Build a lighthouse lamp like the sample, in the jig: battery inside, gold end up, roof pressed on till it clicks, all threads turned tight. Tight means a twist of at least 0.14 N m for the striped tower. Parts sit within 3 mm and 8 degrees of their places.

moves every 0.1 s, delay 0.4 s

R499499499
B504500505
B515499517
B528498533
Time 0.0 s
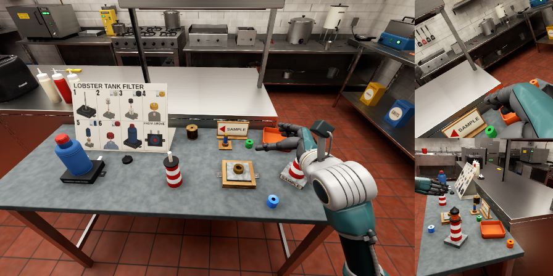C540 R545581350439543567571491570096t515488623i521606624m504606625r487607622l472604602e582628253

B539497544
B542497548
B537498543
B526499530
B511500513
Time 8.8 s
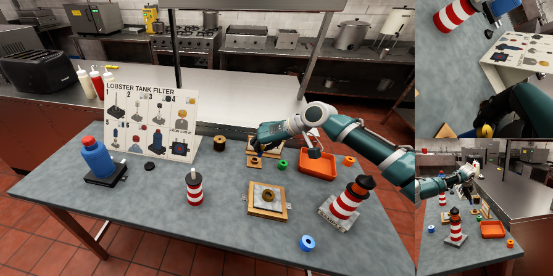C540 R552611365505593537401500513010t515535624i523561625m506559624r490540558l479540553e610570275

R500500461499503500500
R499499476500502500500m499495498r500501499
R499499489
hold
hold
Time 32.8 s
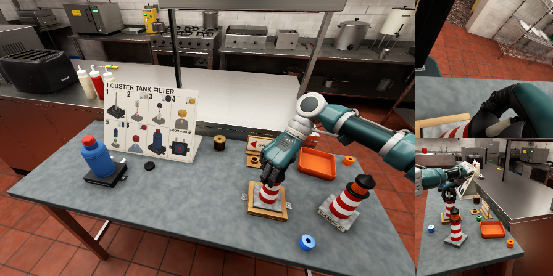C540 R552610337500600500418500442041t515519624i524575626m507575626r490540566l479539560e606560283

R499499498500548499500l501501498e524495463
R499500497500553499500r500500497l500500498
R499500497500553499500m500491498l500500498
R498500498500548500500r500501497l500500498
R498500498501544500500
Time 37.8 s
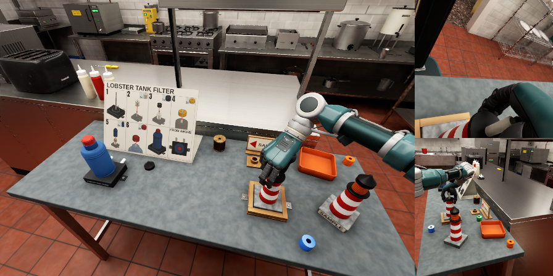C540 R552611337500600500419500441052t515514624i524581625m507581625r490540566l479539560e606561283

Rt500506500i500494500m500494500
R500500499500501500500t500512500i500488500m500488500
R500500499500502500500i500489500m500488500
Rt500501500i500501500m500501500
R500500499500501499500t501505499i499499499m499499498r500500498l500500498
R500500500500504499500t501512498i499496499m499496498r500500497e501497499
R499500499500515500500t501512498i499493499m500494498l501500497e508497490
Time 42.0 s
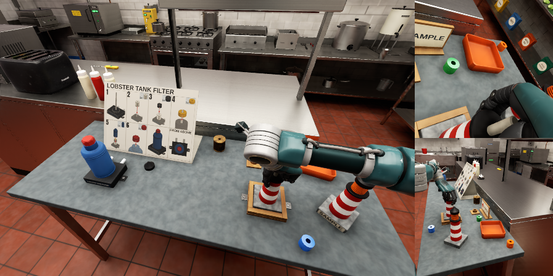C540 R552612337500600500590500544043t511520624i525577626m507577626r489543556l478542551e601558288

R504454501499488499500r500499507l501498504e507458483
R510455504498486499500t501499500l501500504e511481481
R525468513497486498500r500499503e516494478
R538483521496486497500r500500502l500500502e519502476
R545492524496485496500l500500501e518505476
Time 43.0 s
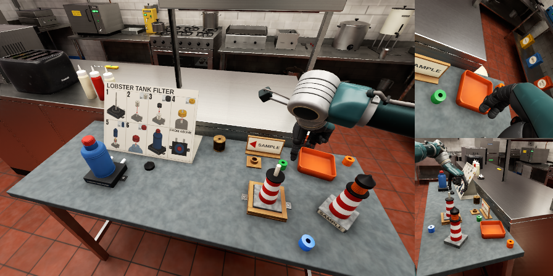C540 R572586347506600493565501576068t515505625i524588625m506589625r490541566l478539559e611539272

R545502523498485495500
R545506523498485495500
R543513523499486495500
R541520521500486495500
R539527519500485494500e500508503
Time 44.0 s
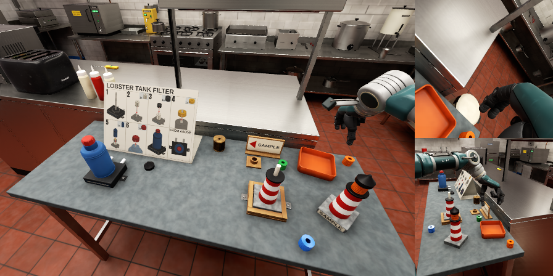C540 R621597371528596495517501599068t515505625i524588625m506589625r490541566l478539559e615548267

R522540511501487495500
R518535508501489496500
R511524505501492497500
R505513502501496498500
R500505500501498499500
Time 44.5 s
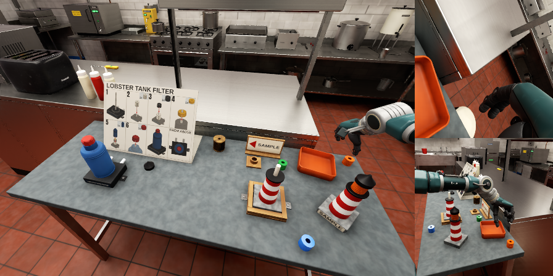C540 R637618378538593503490501600068t515505625i524588625m506589625r490541566l478539559e613557273

R499501499
hold
hold
hold
hold
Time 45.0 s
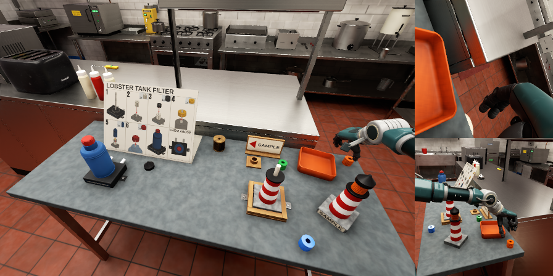C540 R641625380540591507482500598068t515505625i524588625m506589625r490541566l478539559e611562275

hold
R498498498
hold
R498498498
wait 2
R504506496t500501500i500497500m500497500
R509514493t500507500i500492500m500492500
R511519494t500501500i500499500m500499500
R511519496t500507500i500497500m500497500r500500499l501500499e494511508
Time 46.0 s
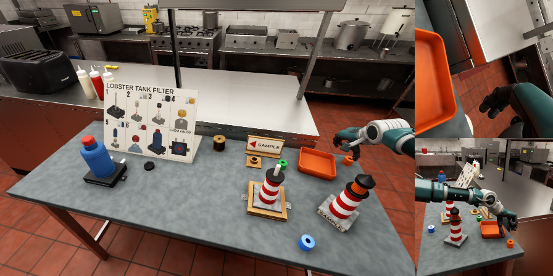C540 R641625380540591507482500598068t515505625i524588625m506589625r490541566l478539559e611562275

R508518498t500502500i500496500m500496500r500499500l501500500
R505515499t500503500
R503510499t500503500i500496500m500496500r500500501l500500501
Ri500499500
Rt500509499i499496500m500496499r500501498l500500498
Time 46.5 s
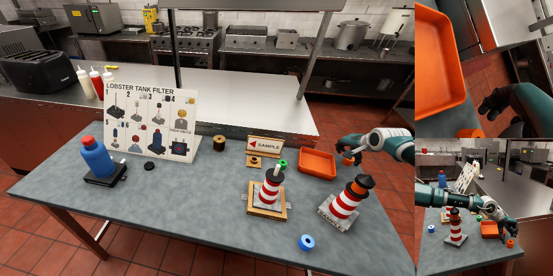C540 R647633379540591507482500598058t515511625i524583625m506584626r490541566l479539559e609566277

Rt500499500i500499500m500499500r500500499l501500500
Rt500499500l500500501
R498499498t500498500r500500501l500500501
Rt500503500i500497500m500497500
Rt500509500i500491500m500491500
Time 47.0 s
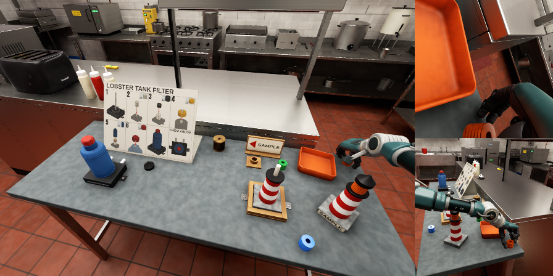C540 R648637379540591507482500598045t515517624i523577625m506577625r490541565l479539559e608568278

Rt500512500i500488500m500488500
Rt500505500i500496500m500496500
Rt500506499i500497499m500497499r500500499l500500499
Rt501511497i499495499m500495498r500500497l501500497
Rt501517496i499491498m500492497
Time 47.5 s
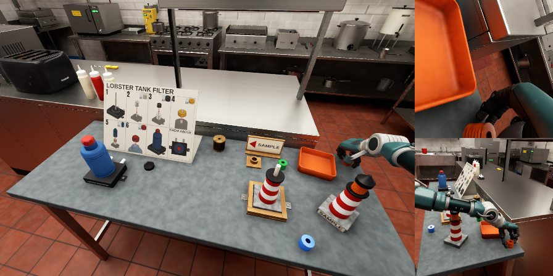C540 R648637379540591507482500598032t515523625i524570626m506570626r490540566l479539560e608569278

Rt501515496m500492497r500500497l501501497
R498497498t501516496i499491498m500491497r500500497
R498490498500499500500l500500498
R497480497500497500500t502516496r500500497l500500498
R491467495500493500500l500500498
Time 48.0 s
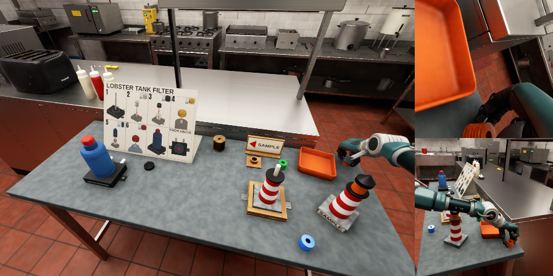C540 R648637379540591507482500598026t515526624i524568625m506568625r490540563l479539557e608569278

R484458492500489500500
R478453489501487500500r500501498l500501498
R473453486500486500500e514481478
R470454484500486500500
R468456484500487500500r500501498l500501499
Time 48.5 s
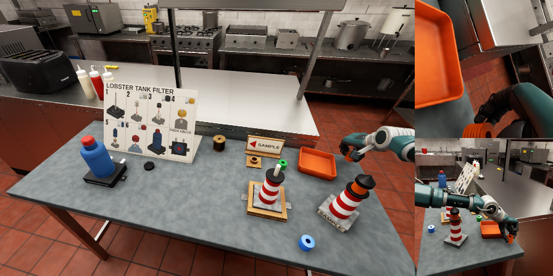C540 R646628378539591510475500597026t515526624i524567625m506567625r490540559l479540554e611565275

R466459483500487500500
R464461483499486501500
R462463482499486501500m500492498r499502499
R461466481499486501500
R458470479500486500500
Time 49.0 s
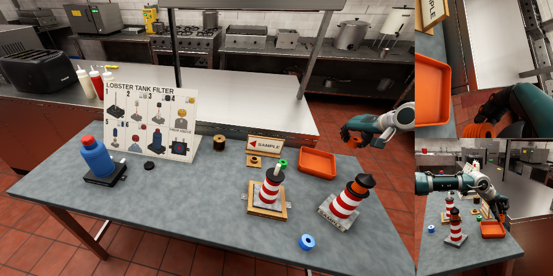C540 R630602371536591520450500587026t515526624i524567625m506567625r490542556l478542551e619555260

R456473478500487500500e503493490
R454477478499487501500
R453482478499486501500
R453489477499486500500
R452492477500486500500
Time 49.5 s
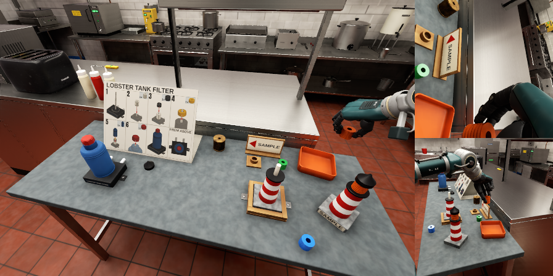C540 R608585361529591528430500572026t515526624i524567625m506567625r490543556l478542551e621552252

R451496476500487501500
R451499476499487501500
R451502476499486500500
R451503477499486500500
R453505477499487501500e499497503
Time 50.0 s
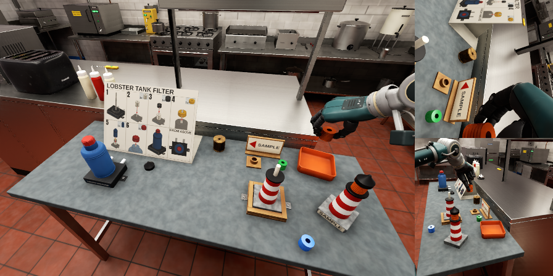C540 R583580350521592534415500552026t515526624i524567625m506567625r489543556l478542551e622552250

R456508479500488501500
R466510484500490501500
R478512489500492500500
R489509494500496500500
hold
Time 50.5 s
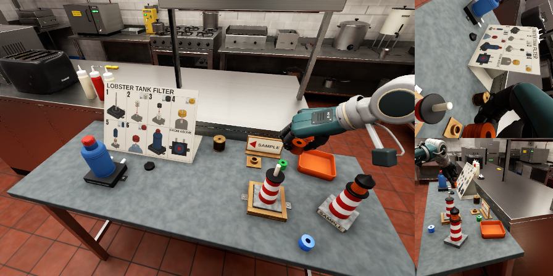C540 R558582339512592538405500530026t515526624i524567625m506567625r489543556l478542551e622551252

hold
hold
hold
R499500499
R500500500
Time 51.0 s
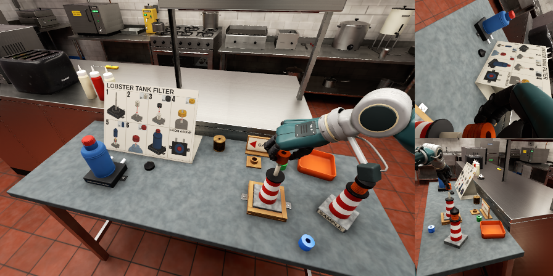C540 R552586337509592538403500523026t515526624i524567625m506567625r489543556l478542551e622552253

R500500500500499500500
hold
R499500499500500500500
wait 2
R498505499499500501500
R498510499498500501500
R498512499
R498511498
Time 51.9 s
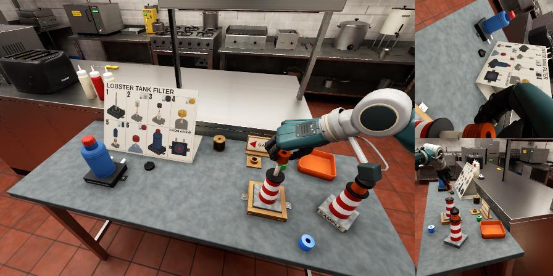C540 R552586337509592538403500523026t515526624i524567625m506567625r489543556l478542551e622552253

R498511498500500501500
R499513499
R499515499
R499516499
R499515498
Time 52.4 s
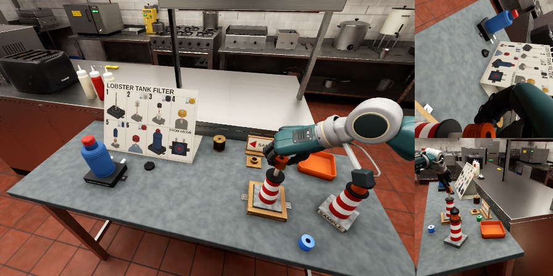C540 R552592337508593536403499523026t515526624i524567625m506567625r489543556l478542551e622553253

R498513499
R498508499
R498504499
hold
Rt503516495
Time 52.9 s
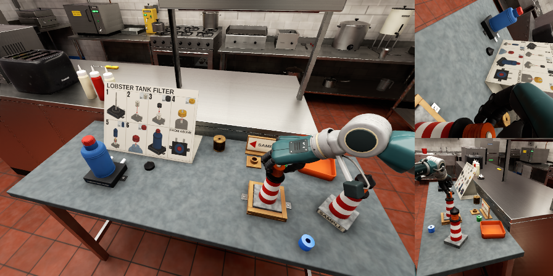C540 R552601337507593536403499523026t515526624i524567625m506567625r489543556l478542551e622556252

R499499499
hold
Rt502512497i499493498m500494498
Rt500504499i500498499m500498499
R499499499500501500500t499500500i500501500m500501500
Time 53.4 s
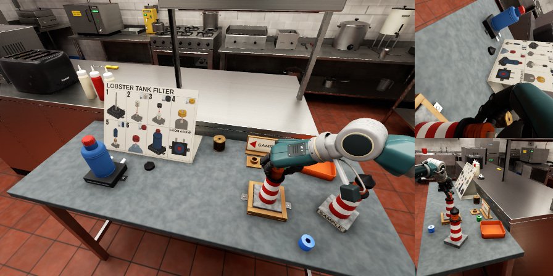C540 R552602337507593536403499523026t516526624i524567625m506567625r489543556l478542551e622556252

Rt499499500i500501500m500501500
R499498499500501500500t500499500i500502500m500502500
R499491499500501499500t500498500i500502500m500502500
R498482499t500494500i500506500m500506500r500499501l500499501
R494473500t500489500i500511500m500511500l500500503e498490504
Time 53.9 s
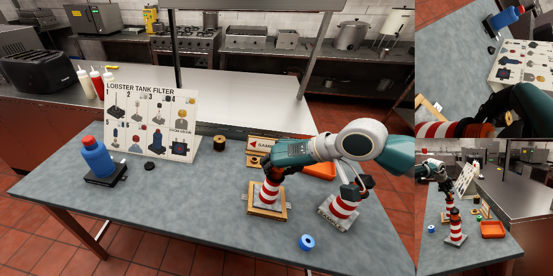C540 R552602337508593536403499524029t515524624i524569625m506569625r489543556l478542551e622556252

R487471502500499500500t500489500i500511500m500511500r500498506l501498505
R471479508499498500500t500493500r500499504l501499503
R454491514499496500500r500498506l501498504
R446498517499496500500i499501500r500499505
R445499516499496500500l501499503e474490545
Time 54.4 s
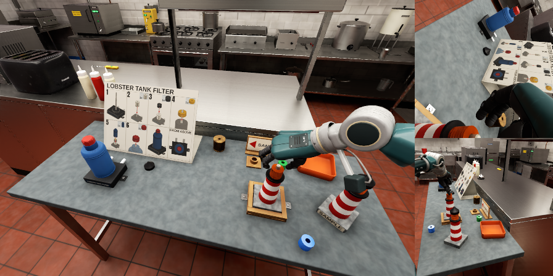C540 R550592337508593536403499524050t515514624i524580625m506580626r490542558l478541554e621553255

R446499515500496501500
R445499514500496501500r500500501
R445501514500496500500
R445502515500496500500e462496538
R446505516499496501500e460498535
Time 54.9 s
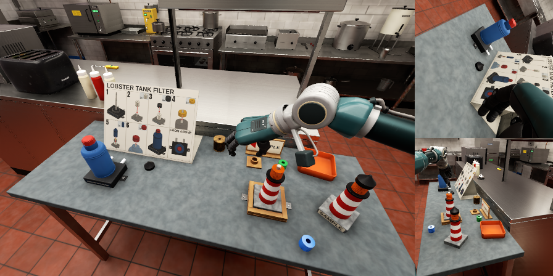C540 R524589346506594535401500517056t515511624i523582625m506582626r490540565l479539559e609547278

R447508516499496501500e460501531
R448513515500496500500e457505529
R448517514500496500500e456508526
R449520514500496500500
R451523514500496501500
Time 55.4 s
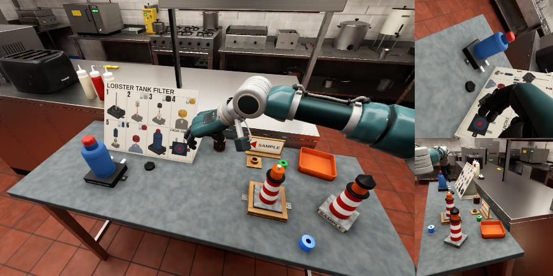C540 R498591354503594533401500511056t515511624i523582625m506582626r490540566l479539559e592546295

R452526513500496501500
R454528513500496500500
R455531512500496500500e452521510
R457533512499496501500
R461533511500496501500
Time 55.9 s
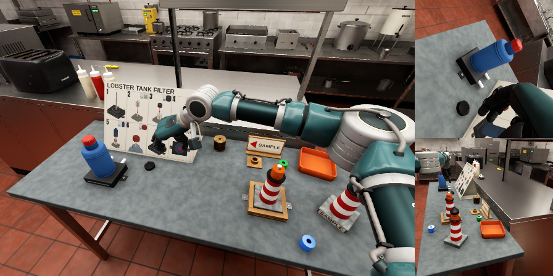C540 R469603363501595532400500502056t515511624i523582625m506582626r490540566l479539559e563553310

R466531510500497500500
R476523507500498500500
R485514503
R494506501
R498502500
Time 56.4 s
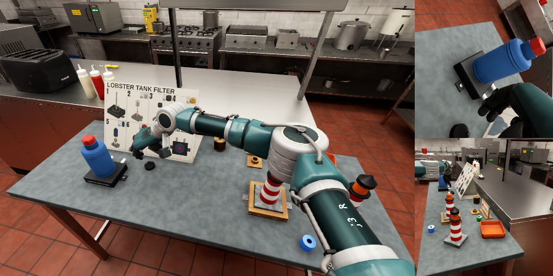C540 R448620370499595531400500495056t515511624i523582625m506582626r490540566l479539559e538565313

hold
hold
hold
hold
hold
R501500498500499500500
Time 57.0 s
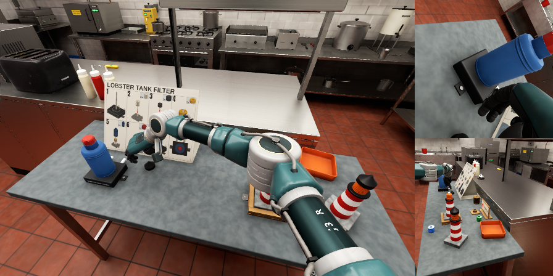C540 R443624372498595531400500494056t515511624i523582625m506582626r490540566l479539559e533569312

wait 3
R500509504i500499500m500499500
R500518508
R499524510
R499524509
R499523507
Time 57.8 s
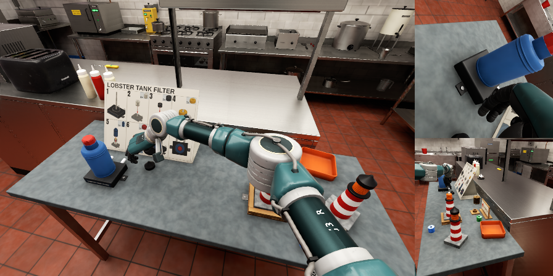C540 R444624372498595531400500493056t515511624i523582625m506582626r490540566l479539559e532570312

R500519505
R500511503
R500504500
hold
hold
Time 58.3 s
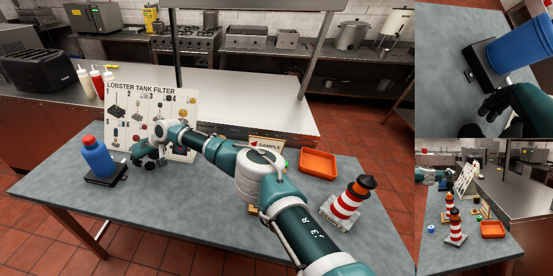C540 R444637377498595530400500493055t515511624i523582625m506582626r490540566l479539559e524578309

R500500499
hold
Ri501501500
Rt500503500i501497500m500497500
Rt500509500i500492500m500491500
Rt500512500i500488500m500488500
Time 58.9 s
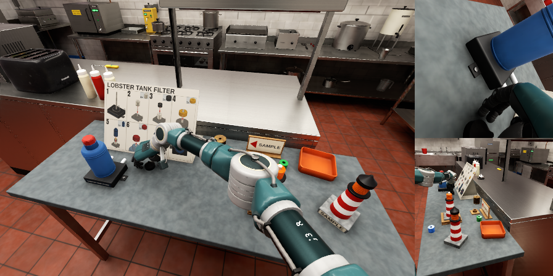C540 R444639378498595531400500493055t515511624i523581625m506582626r490540566l479539559e523579309

Rt500511500i500488500m500487500
Rt500510500i500489500m500494500
Rt500503499i500501499m500498498
Rt500509498i499500499m500496497r500501498l500501498
Rt501514497i499497499m500493497r500500497l501500497
R501499499t501511498i499497500m500493498r500500497l501500497
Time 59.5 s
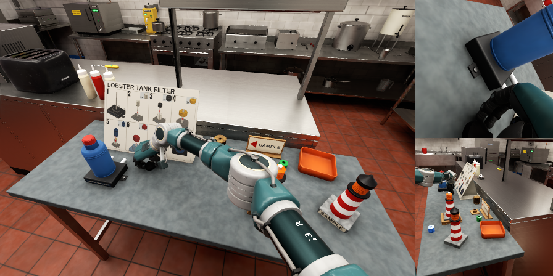C540 R443639378498595531400500493036t515520625i524571626m506571627r490540566l479539559e523579309

R501492499501501500500t501512498i500496499r500500497l501501497e503491503
R502482498t500509498i500497499r500500497l501500497e509487505
R508468495500502500500t500507499i500498500m500495499r500500497l500500498e521482507
R515460493499503500500r500501497l500500498e530476508
R523455491500503500500r500501497l500501498
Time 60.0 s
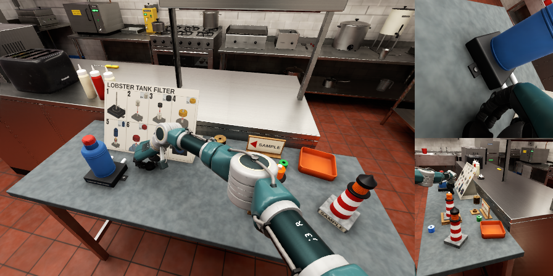C540 R444639378498595531400500493035t516521624i523571625m507572625r490540562l479539556e524577309

R528456488500503500500t500510498i499495499m499492498
R532457487500503500500t500511498i499494499m499491498r500501498l500501499
R533459487499503500500t500513498m500491498l500501499
R534461487499503500500t500515497i500494499m500491497r500501499
R535463486499503500500r499501499l500501499e538475493
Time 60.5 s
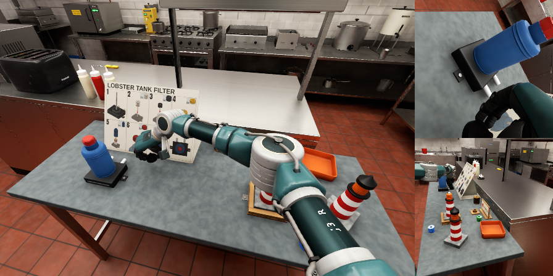C540 R451621375499595531400500498036t516521624i524572626m507572626r490541558l479540552e542564313

R537465485499503500500
R539467484499503499500r500501499
R541471484500503499500
R542474484500503500500e540486482
R544477484500503500500
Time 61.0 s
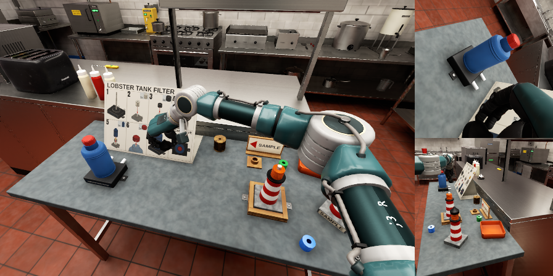C540 R469599368500595531400499504035t516521624i524570625m506571626r490542556l478542551e564551310

R545480482499503499500
R546485481499503499500
R548488482499503500500e539499471
R549492482500503500500e538500468
R548496481500504500500
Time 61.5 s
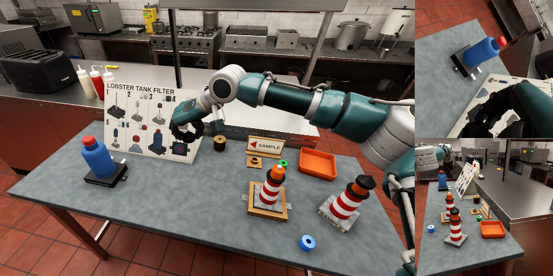C540 R492586359502595531400499510035t516521624i524570625m506571626r490543556l478542551e586545300

R548499481499504499500
R548500481499503499500
R548502481499503500500
R548503481500503500500t500513498i499496499m500492498e527508458
R547505482500503500500t499510498i499497499m500493498e523508459
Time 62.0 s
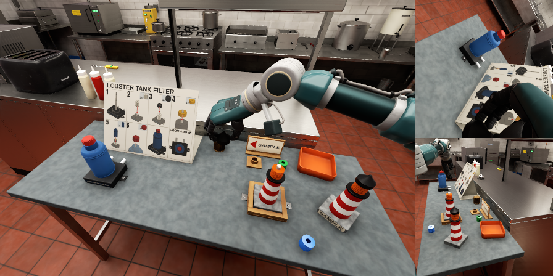C540 R518581349503595530401498516035t516521624i524570625m506571626r490543556l478542551e605546282

R544507483500503499500e519509461
R533511487499503499500e513507470
R521512491t500511498
R509508495
R502504498
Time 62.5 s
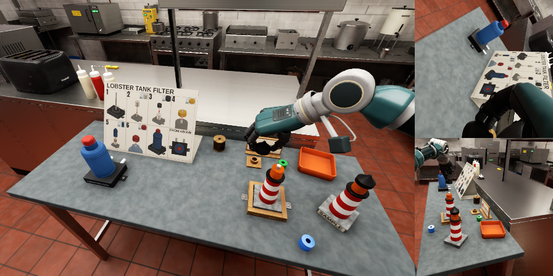C540 R544583340504596529402498522035t515521624i523571625m506571626r490543556l478542551e619551261

hold
hold
hold
hold
hold
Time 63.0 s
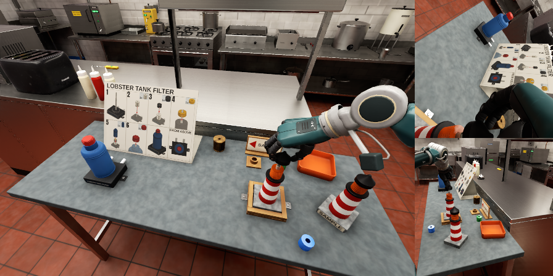C540 R553587337505596528403498524035t515521624i523571625m506571626r490543556l478542551e621552255

R497499499
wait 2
R499499499
hold
R499500499
R498506498503500500500
